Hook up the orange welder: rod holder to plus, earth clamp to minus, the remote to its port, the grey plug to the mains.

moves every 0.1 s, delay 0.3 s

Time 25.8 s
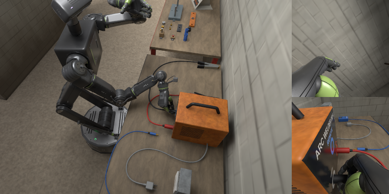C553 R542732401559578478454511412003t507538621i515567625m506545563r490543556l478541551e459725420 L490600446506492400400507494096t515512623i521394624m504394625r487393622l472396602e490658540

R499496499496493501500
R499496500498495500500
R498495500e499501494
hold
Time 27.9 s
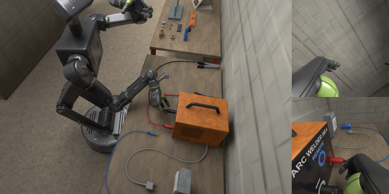C553 R530724397563575480465505407021t514522624i515572625m506543574r490540565l479539559e450732412 L491600446506492400400507494096t515512623i521394624m504394625r487393622l472396602e490658540

R463506470497497497500t500496501m500500501e451513495
R466512472497497497500e447511499
R470516474497497497500e448506496
R477514481e459501493
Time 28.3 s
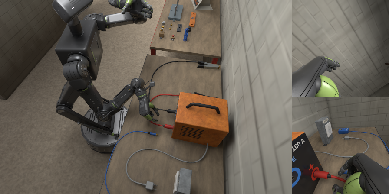C553 R514725383567572481471503404015t515526624i516568625m506543574r490540566l479539559e432738401 L491600445506492400400507494096t515512623i521394624m504394625r487393622l472396602e490658540

R485509489499499499500
R493504495
hold
hold
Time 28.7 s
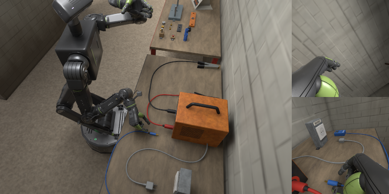C553 R501731372571568482475500403017t515525625i515569625m506543575r490540566l479539559e410741399 L491600446506492400400507494096t515512623i521394624m504394625r487393622l472396602e490658540

hold
hold
hold
R499499501
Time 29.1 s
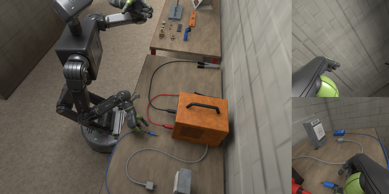C553 R499732371571568482475500403017t515525625i515569625m506543575r490540566l479539559e407741398 L491600446506492400400507494096t515512623i521394624m504394625r487393622l472396602e490658540

R499499502
hold
R499499501
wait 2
R503503500
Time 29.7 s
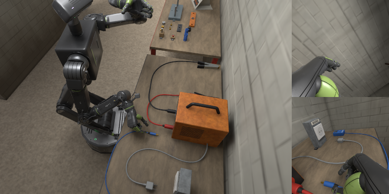C553 R499732371571568482475500403017t515525625i515569625m506543575r490540566l479539559e407741398 L491600446506492400400507494096t515512623i521394624m504394625r487393622l472396602e490658540

R509507498500500501500
R515512497500501502500
R519516496500501502500
R516515497
R511512498500500501500t500502500i500499500
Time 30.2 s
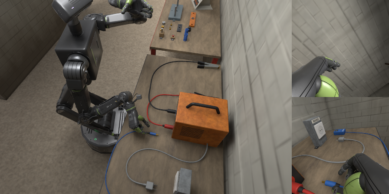C553 R502735370570569482475500403017t515525625i515569625m506543575r490540566l479539559e408741399 L491600446506492400400507494096t515512623i521394624m504394625r487393622l472396602e490658540

R507510499t500508499i500494499m500500499
R505507499t500502500i500497500e502499497
R502504500t501509498i501493498r500500499l500500499
R500500500t500498500i499500500m500500501r500500501l500500501
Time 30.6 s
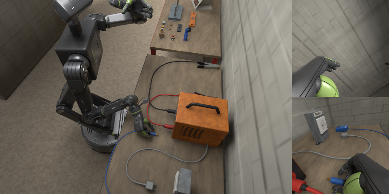C553 R509742369568571481474499403016t515525625i515569625m506543575r490540566l479539559e413741400 L491600446506492400400507494096t515512623i521394624m504394625r487393622l472396602e490658540

Rl500500501
Rt499501501i499500501r500500501
Ri500497501
Rl500500499
Rt499505500i500495500
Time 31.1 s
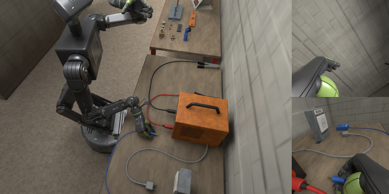C553 R510743368568571481474499403008t516531624i516564624m506543574r490540566l479539560e413741399 L491600445506492400400507494096t515512623i521394624m504394625r487393622l472396602e490658540

Rt499505500i500494500
Rt499505500i500496500
Rt500505498i501494498m500500499
Rt501513495i503486495m500500497r500500497l501500498
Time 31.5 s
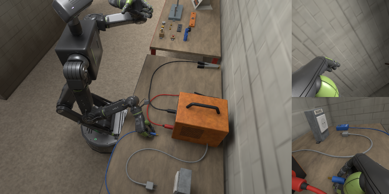C553 R510743368568571481474500403005t516533625i515562626m506543575r490540566l478539560e413741399 L491600446506492400400507494096t515512623i521394624m504394625r487393622l472396602e490658540

Rt502520492i504480492
Rt501513496i502488496m500500497r500500497l501501497
R499498501t500510497i500490497m500500497r500500497
R499491501m500500497l501500498
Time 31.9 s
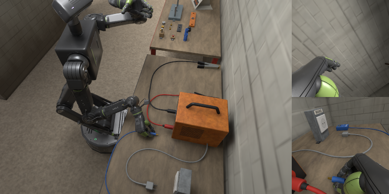C553 R510743368568571481474499403003t516534625i516560626m506543574r490540566l479539559e413741399 L491600446506492400400507494096t515512623i521394624m504394625r487393622l472396602e490658540

R499481501m500500497r500500497l500500498
R499471500m500500497r500500497l500500498
R501465502e520497495
R505463507m500500497r500501497l500501498e528496496
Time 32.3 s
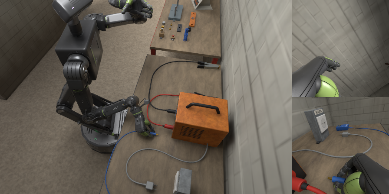C553 R510742368568571481474499403002t516535624i515560626m506544570r490540562l479540556e414741399 L491600446506492400400507494096t515512623i521394624m504394625r487393622l472396602e490658540

R510465514501499501500e534495502
R518471524501499502500i502489496m500500497l500501498e541492509
R525475532500499502500r499501498e544490514
R528478535500498503500e544488518
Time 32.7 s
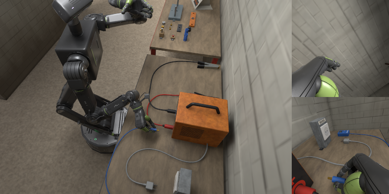C553 R511728370568571481474500403002t515535624i515560626m506544567r491541559l479540553e422740398 L491600445506492400400507494096t515512623i521394624m504394625r487393622l472396602e490658540

R526479534501498503500t501510497m500501498r499501499l500501499e540486519
R520484527e529488515
R512489517500499501500
R505494508
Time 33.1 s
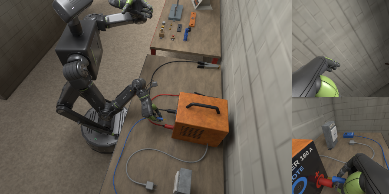C553 R519719380566573483476500403002t515535624i516560626m506544564r490542557l479541552e441735403 L491600445506492400400507494096t515512623i521394624m504394625r487393622l472396602e490658540

hold
hold
hold
hold
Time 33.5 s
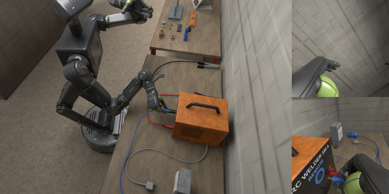C553 R528713390564575485477499403003t515535624i516560626m506545562r490542556l478542551e450731408 L491600446506492400400507494096t515512623i521394624m504394625r487393622l472396602e490658540

R503499500500503500500
R507499500500505500500
R510499500500506501500
R510499500500507501500
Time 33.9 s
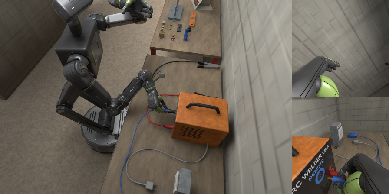C553 R528713390564575485477500403003t515535624i516560626m506545562r490542556l478542551e450731408 L491600446506492400400507494096t515512623i521394624m504394625r487393622l472396602e490658540

R509499499
R507499499
R506498499
R505498499t502510497i501490497r500501500
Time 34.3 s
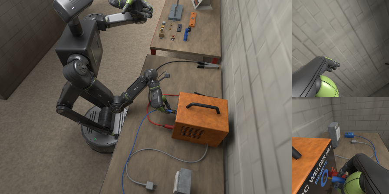C553 R532713389562576479468500405003t515535624i516560626m506545562r490542556l478542551e455729410 L491600446506492400400507494096t515512623i521394624m504394625r487393622l472396602e490658540

R505498500500500500500
R504499500
R503499500t503510497i502488496
Rt503513496i502486495
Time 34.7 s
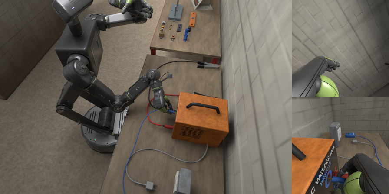C553 R535713388562576479468500405003t515535624i515560626m506545562r490543556l478542551e457727411 L491600446506492400400507494096t515512623i521394624m504394625r487393622l472396602e490658540

Rt504515495i503484494
Rt504517494i503482493
Rt505522491i504477490
R504499501502502498500t506528487i506471486
R506499501504504496500
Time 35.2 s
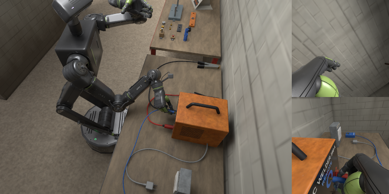C553 R536713388561576479468500405002t515535624i515560625m506545562r490543556l478542551e457727411 L491600446506492400400507494096t515512623i521394624m504394625r487393622l472396602e490658540

R509498501504505494500i503469485
R509499501505507493500i506470486
R511499502505507493500
R513499502505506493500
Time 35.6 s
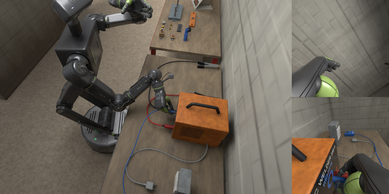C553 R537714388563575479465503407001t515537624i516560625m506545562r490543556l478542551e458726412 L491600445506492400400507494096t515512623i521394624m504394625r487393622l472396602e490658540

R514499501505505493500t506525489i506468485
R513499502504504494500
R511499502502502496500
Ri507465484
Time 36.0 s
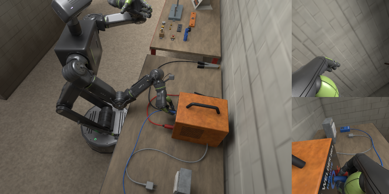C553 R539713388567571477455514412000t512540622i515563626m506545562r490543556l478542551e460725416 L490600446506492400400507494096t515512623i521394624m504394625r487393622l472396602e490658540

hold
hold
R507499501497495499500
R504498501495493500500
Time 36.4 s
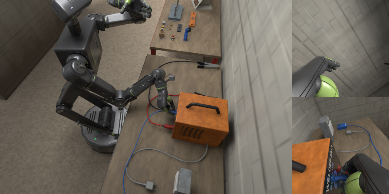C553 R540713388568569476451519415000t510543621i515565626m506545562r490543556l478542551e462724418 L490600446506492400400507494096t515512623i521394624m504394625r487393622l472396602e490658540

R501497501493492501500
R499496501493492501500
R499496501495494500500e495503491
R498495501e498501494
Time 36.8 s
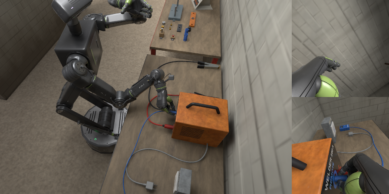C553 R540713388569569476455515412000t511542622i515565626m506545562r490543556l478542551e460725417 L491600446506492400400507494096t515512623i521394624m504394625r487393622l472396602e490658540

Re500500497
hold
R500495502
hold
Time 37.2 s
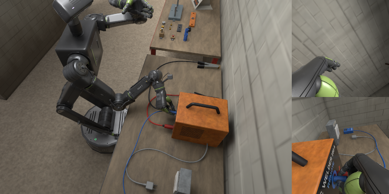C553 R539713388569569477460509409000t513541622i515564626m506545562r490543556l478542551e458727414 L491601445506492400400507494096t515512623i521394624m504394625r487393622l472396602e490658540

Rt504519492i505473490
R500495501t501507498i501491498
R500495500t500499500i500501500
R500495499t501497500i500503500
R498495499500500500500t501500500i500499500
R493492500t501499500i500501500
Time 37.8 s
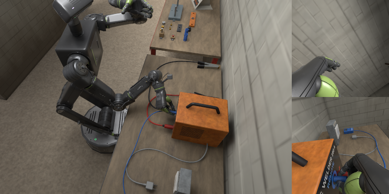C553 R539713388569568477460509409000t512540623i515565627m506545562r490543556l478542551e457727413 L491600445506492400400507494096t515512623i521394624m504394625r487393622l472396602e490658540

R488487500t501486501i500509499m500500502r500498504l500500502
R481485492500499500500t501475502i500517499m500499507r500499503l501498505
R476487480499499500500t502477501i500515499m500499505r500497504l500499503
R475495466499498500500i500508499m500500506r500499505l501498505
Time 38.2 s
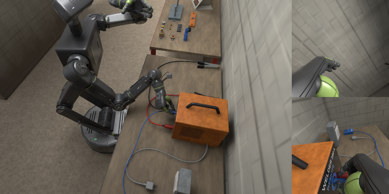C553 R537710388569568477460509409002t513538623i515566627m506545562r490543556l478542551e458727413 L491600446506492400400507494096t515512623i521394624m504394625r487393622l472396602e490658540

R477504457499498500500m500500506e478510471
R478508453499498501500r500500504l501499504e474509469
R478508453498497501500t500499500m500500504l500500502e474510480
R478508454498497500500r500500502e475510489
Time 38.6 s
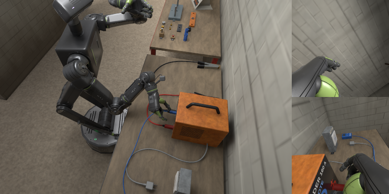C553 R528707377570568478463508408034t515514624i515582625m506544569r490540562l478540556e454729407 L491600446506492400400507494096t515512623i521394624m504394625r487393622l472396602e490658540

R478508454499498500500l500500501
R478507454498498500500
R478508454498498500500
R478508454499498501500
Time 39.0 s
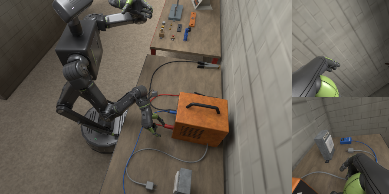C553 R518711356570568480467506406035t515512624i515582625m506544574r490540565l478539559e442733398 L491600445506492400400507494096t515512623i521394624m504394625r487393622l472396602e490658540

R478508454499498501500e474499478
R479510455498497500500e473498479
R479512455498497500500e474498483
R479515456498498500500e476498487
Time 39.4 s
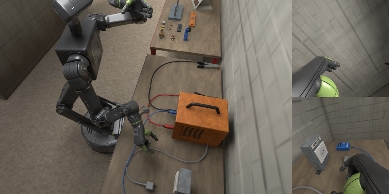C553 R509715336570568481470504405035t515512624i515582625m506544574r490540566l479539560e431735390 L491600445506492400400507494096t515512623i521394624m504394625r487393622l472396602e490658540

R479518458498498500500e477497489
R480521460499498500500e479497490
R482521463499498500500e482496490
R486516472
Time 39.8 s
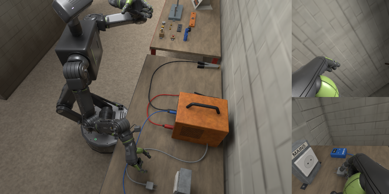C553 R501721318571568482474502403035t515512624i515582625m506544574r490540566l479539560e420734382 L491600445506492400400507494096t515512623i521394624m504394625r487393622l472396602e490658540

R490509482499500500500
R495503492
hold
hold
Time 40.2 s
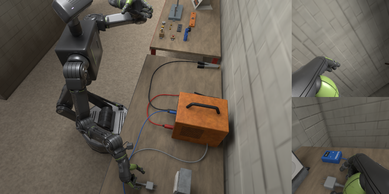C553 R493730301571568484477501403035t515512624i515582625m506544574r490540566l479539560e412732378 L491600445506492400400507494096t515512623i521394624m504394625r487393622l472396602e490658540

hold
hold
hold
R503502501500500501500
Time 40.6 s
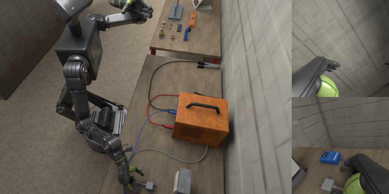C553 R493731300571568483477500403035t515512624i515582625m506544574r490540566l479539560e411732377 L491600446506492400400507494096t515512623i521394624m504394625r487393622l472396602e490658540

R508507500
R515513498500500502500
R519517498500499503500
R516515499
R510512499500500501500i500499500
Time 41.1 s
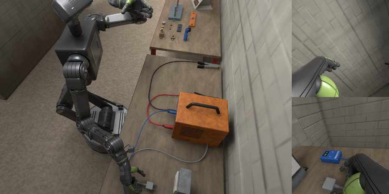C553 R495733299571569483477500403035t515512624i515582625m506544574r490540566l479539560e413732377 L491600445506492400400507494096t515512623i521394624m504394625r487393622l472396602e490658540

R507510500t501511499i501489499m500500499r500500499l500500499
R504508500t500503500i500497500m500499500r500500501l501500500
R502503501t501516498i501485498m500500498r500500499l500500499
R500500501t500497501i500503501m500500501r500500501l500500501
